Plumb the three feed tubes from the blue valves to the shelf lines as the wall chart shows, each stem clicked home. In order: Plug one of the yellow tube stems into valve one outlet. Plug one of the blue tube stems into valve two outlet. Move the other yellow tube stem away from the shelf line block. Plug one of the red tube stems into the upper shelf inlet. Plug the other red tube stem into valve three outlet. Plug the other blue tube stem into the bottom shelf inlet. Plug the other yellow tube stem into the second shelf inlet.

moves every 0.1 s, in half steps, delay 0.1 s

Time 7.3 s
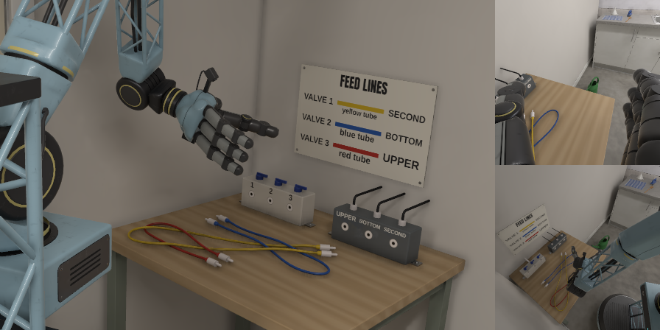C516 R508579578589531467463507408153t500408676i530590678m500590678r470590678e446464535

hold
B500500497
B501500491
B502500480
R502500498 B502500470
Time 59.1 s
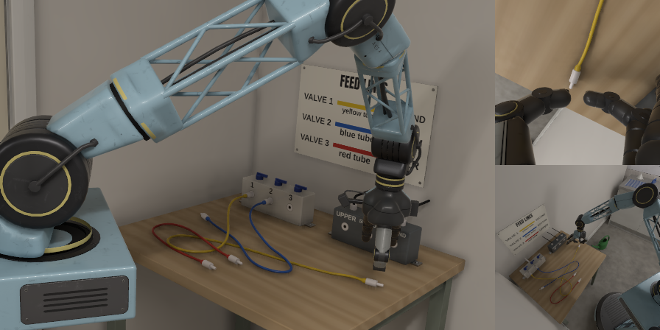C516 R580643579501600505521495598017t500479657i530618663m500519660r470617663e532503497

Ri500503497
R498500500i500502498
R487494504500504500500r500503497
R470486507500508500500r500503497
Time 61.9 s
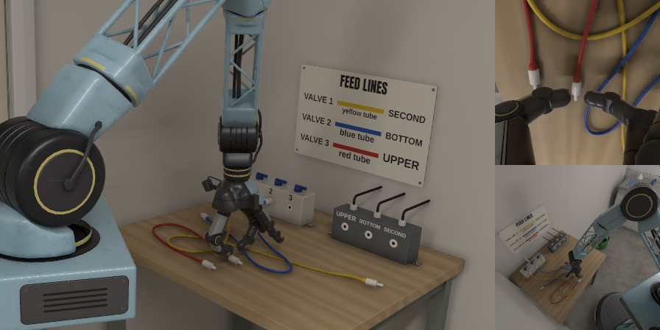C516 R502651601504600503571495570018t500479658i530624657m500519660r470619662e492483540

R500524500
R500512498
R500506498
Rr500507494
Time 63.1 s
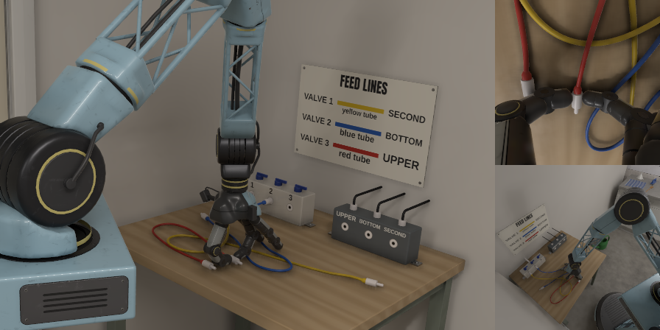C516 R501656601504600503571495571012t500482657i530624657m500516660r470625657e492486543

Rt500512493i500495505m500479487r500493506
Rt500518489i500493506m500472480r500493506
Rt500517490i500492506r500492506
R500498500i500492506m500473482r500492506
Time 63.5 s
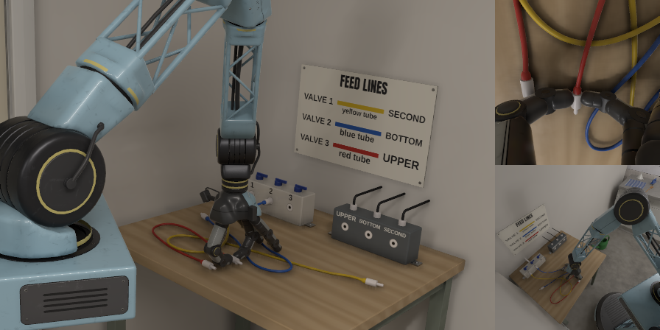C516 R501656601504600503571495571008t500483656i530621661m500514659r470620661e492486544

R500492500i500492506r500492506
R500482500t500517491i500492505r500492506
R500466498i500492505r500492505
R500460498i500492505r500492505
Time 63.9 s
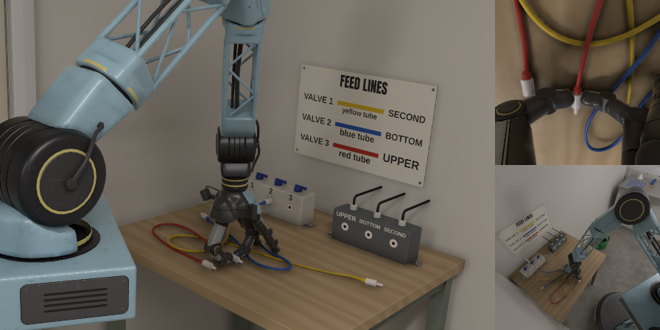C516 R501655601504600503570495571007t500484656i530611668m500514659r470612667e492485543

R500462500t500517490i500492505m500472481r500492504e503480472
R498476500i500492505r500492504
hold
Ri500497501r500493503
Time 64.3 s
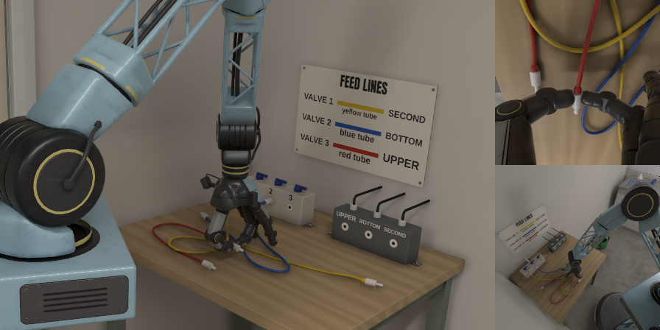C516 R501648601504600503571495571007t500484657i530601674m500514659r470602673e491481538

hold
hold
R514490503502490500500i500497501
R529480507502478498500
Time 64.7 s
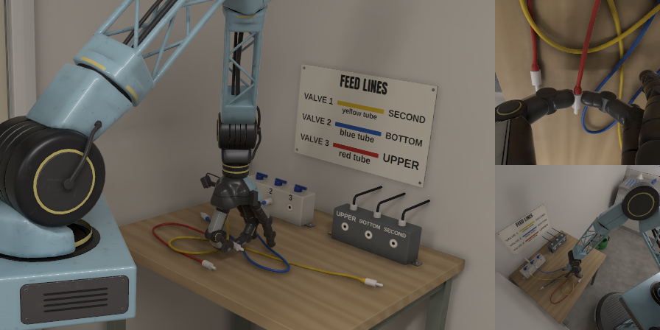C516 R501648601504600503571495571007t500484657i530598675m500514659r470595676e491481538

R555468512505462497500
R570464515509448496500
R582466517513440494500
R583472515515438495500
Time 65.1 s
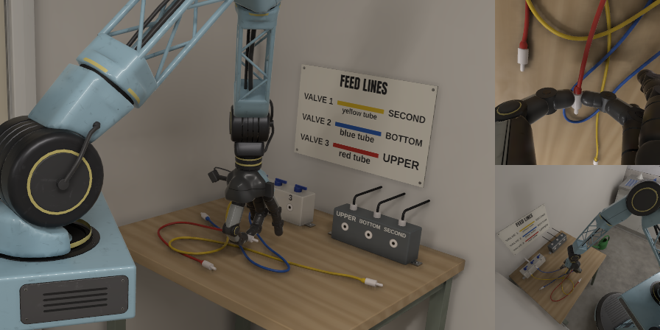C516 R511642604505600507551491586007t500484657i530595676m500514659r470595676e498481530

R578476516519442495500
R572484515521446498500
R567490512522450500500
R565496512522454500500e595566404
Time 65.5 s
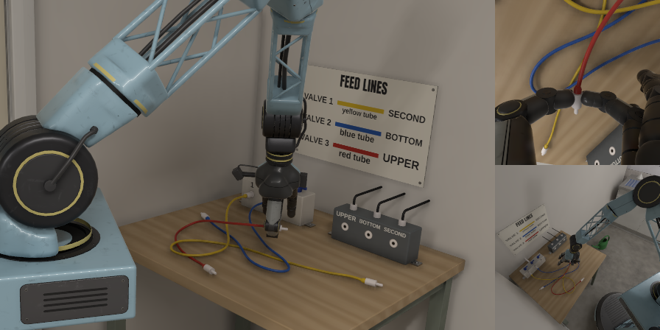C516 R526637607503598520512480597007t500484657i530595676m500514659r470595676e512485515

R563498512524456502500e598582398
R559500511526458505500e596596400
R559502511527460507500e584598410
R557506512527460509500e574606420
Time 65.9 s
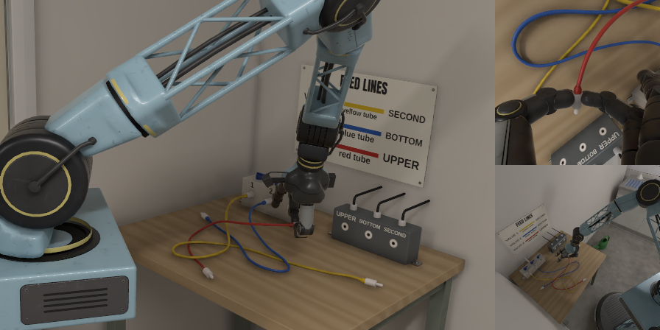C516 R538637609493594534481465592007t500484657i530595676m500514659r470595676e531501496

R555510512526462511500e566614431
R553512512526462513500e560622442
R553514510526462515500e550622458
R555520510527462517500e542624479
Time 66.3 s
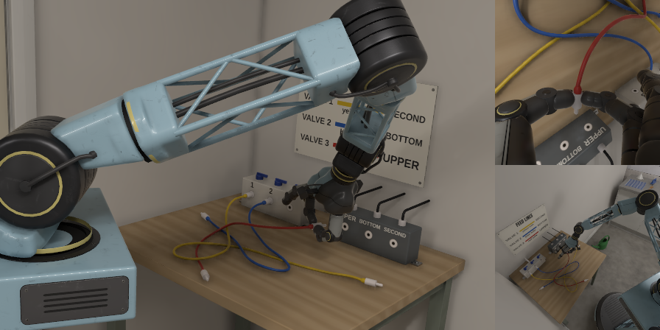C516 R549638612476586545461449576007t500484657i530595676m500514659r470595676e544522482

R555524512527462519500e534622502
R547524511521468518500e523604518
R533518510516476515500e514580525
R517510507511486508500
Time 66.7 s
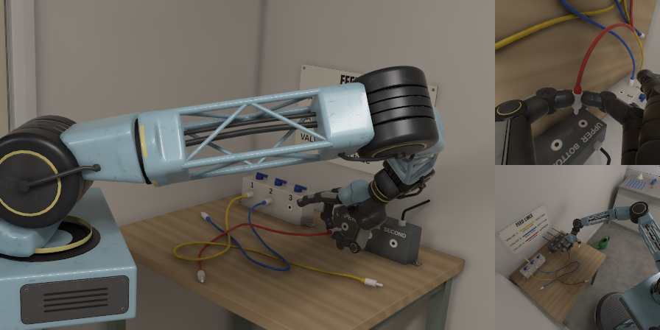C516 R560642614454574550451432555007t500484657i530595676m500514659r470595676e551545481

R506504503
hold
hold
hold
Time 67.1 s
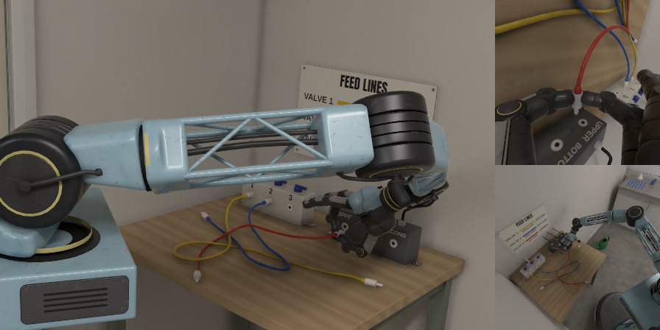C516 R562643615448569550450428548007t500484657i530595676m500514659r470595676e552552483

hold
hold
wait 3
R498502510
R496506524
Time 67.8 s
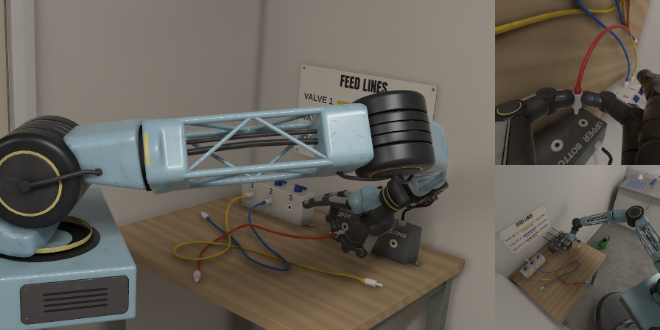C516 R562643615449570550450428548007t500484657i530595676m500514659r470595676e552552483

R492512541
R494514554
R496514556
R501512549500500500500
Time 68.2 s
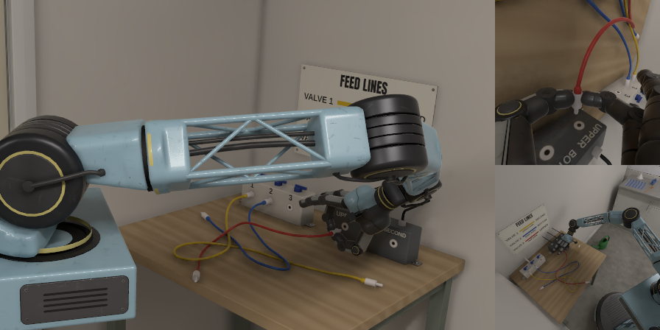C516 R561645623448569550450428548007t500484657i530595676m500514659r470595676e552554490

R504508533
R505506519
R505502507
hold
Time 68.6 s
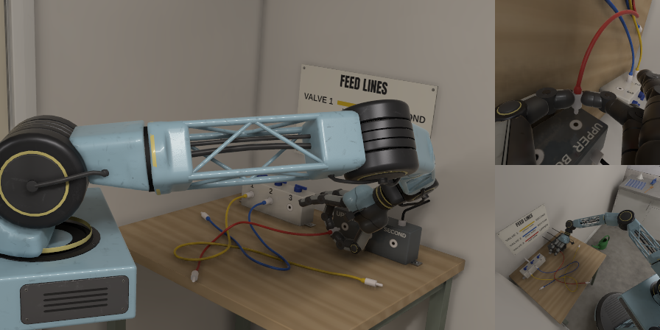C516 R562647630448569550450428548007t500484657i530595676m500514659r470595676e551558498

R500498500
hold
hold
hold
hold
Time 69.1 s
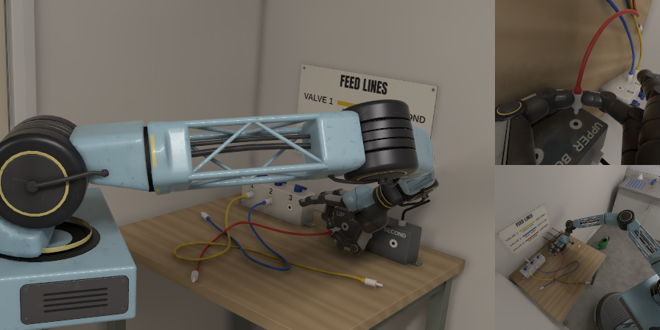C516 R562647630448569550450428548007t500484657i530595676m500514659r470595676e551558498

R505500505
R510500510
R514500515
R517498517
R517498517
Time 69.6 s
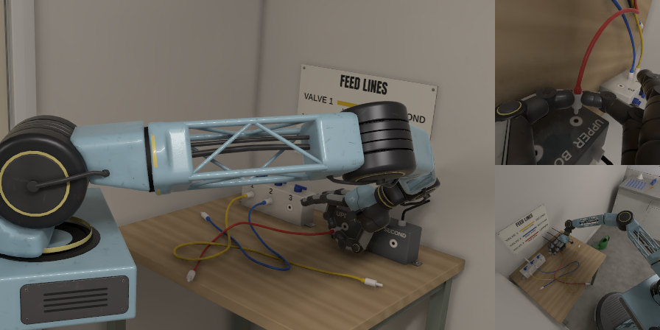C516 R563647631448569550450428548007t500484657i530595676m500514659r470595676e550559500

R515500517
R510502512
R507500507
hold
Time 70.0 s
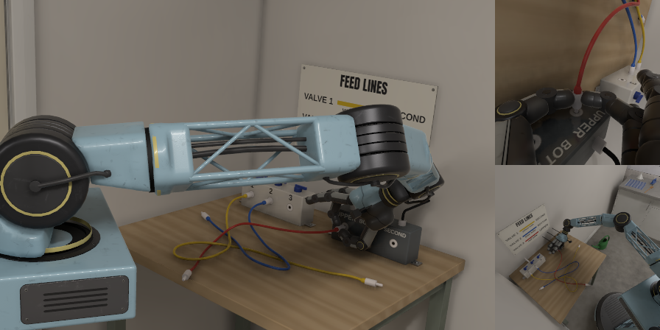C516 R566647635448569550450428548007t500484657i530595676m500514660r470595676e550561505

hold
R504500503
hold
hold
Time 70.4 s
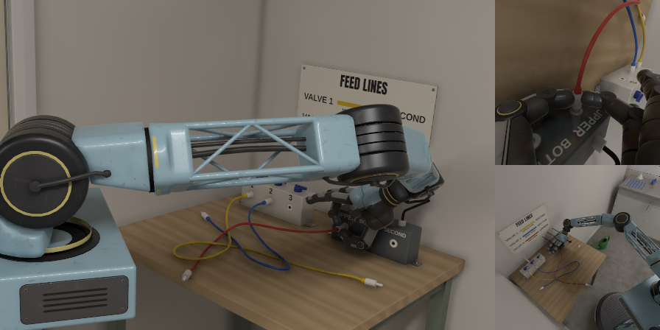C516 R567647635448570550450428548007t500484657i530595676m500514660r470595676e550561505

R506500503
R507500505
R512502510
R516502515
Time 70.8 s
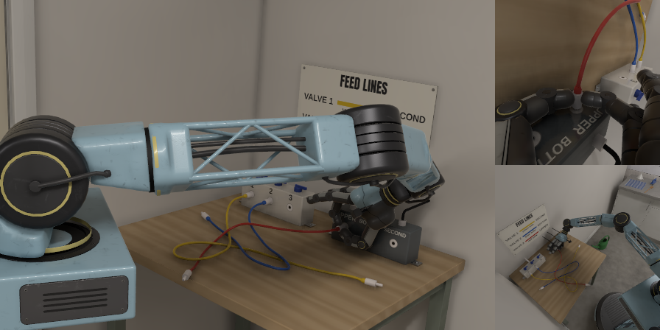C516 R567647635449570550450428549007t500484657i530595676m500514660r470595676e549561505

R515502517
R517502515500498502500
R512502510
R512500510
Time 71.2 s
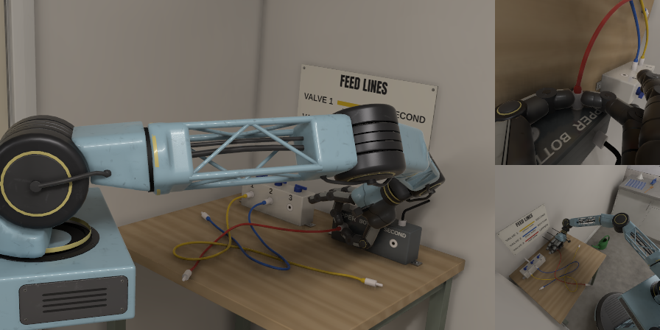C516 R568647637450571550450429549007t500484657i530595676m500514660r470595676e549561508

hold
hold
hold
R507500505
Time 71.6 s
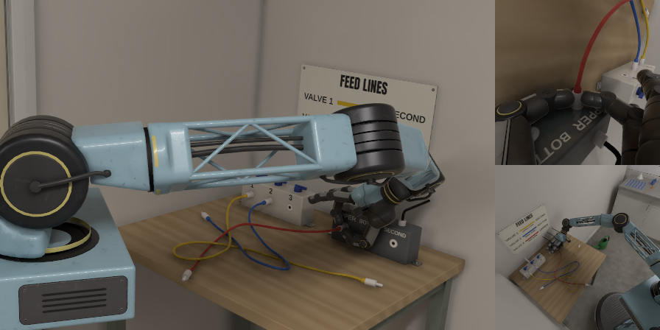C516 R568647637450571550449429549007t500484657i530595676m500514660r470595676e549561508

R504500501
R502500500
R500500498
hold
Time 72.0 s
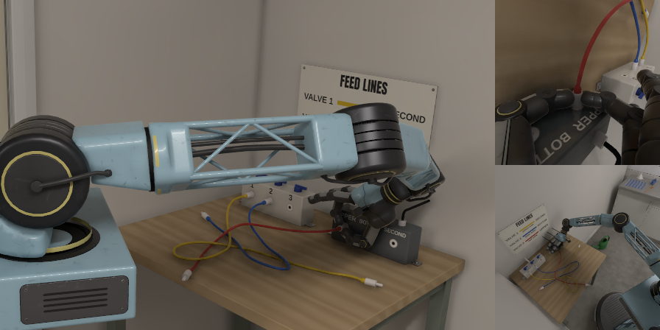C516 R568647637450571550449429549007t500484657i530595676m500514660r470595676e549561507

hold
Rt500513493m500478487
Rt500505498m500492496
Rt500499500m500499500
Rm500500499
Rt500499499m500500499
Rm500500499
Rt500497499m500502499
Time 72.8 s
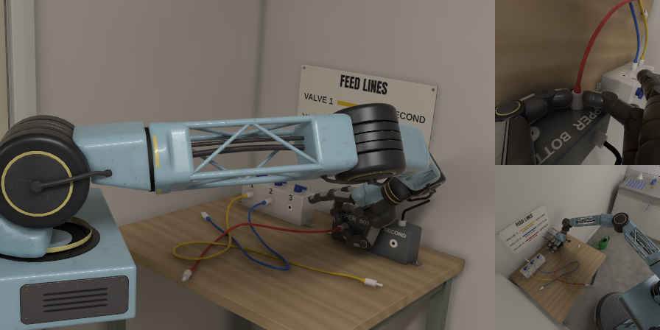C516 R568647636449570549449429549012t500482657i530595676m500516660r470595676e549561508

Rt500496499m500503499
hold
Rt500499500i500511494m500502500r500511494
Rt500500501i500519489r500520489
R503496494i500520488r500520488
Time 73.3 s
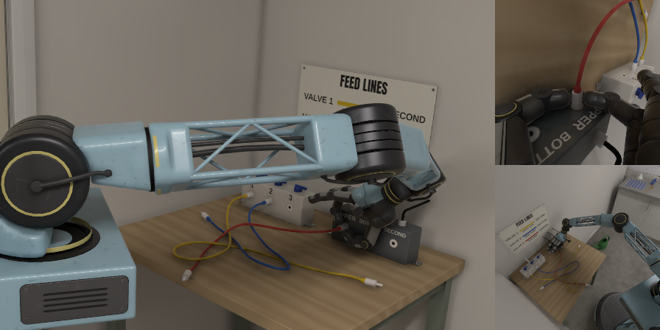C516 R568647636449570550449429549018t500478656i530597675m500519660r470597675e549561508

R508488489t500500501i500517488r500514490
R518472477i500511492r500511492
R526460468i500508494r500508494
R525460466r500505496
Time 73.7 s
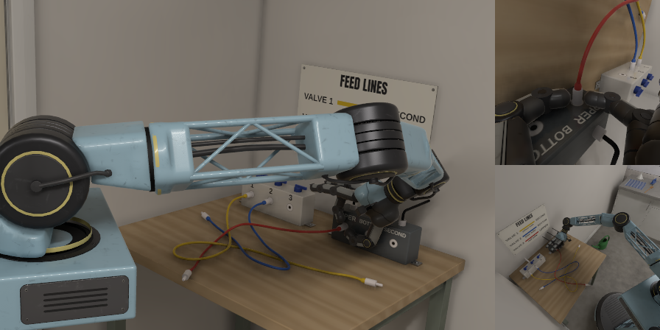C516 R570644634449570550450429549018t500478657i530620661m500519660r470619661e549560506

R519470475
R511484486r500502498
Rr500503497
hold
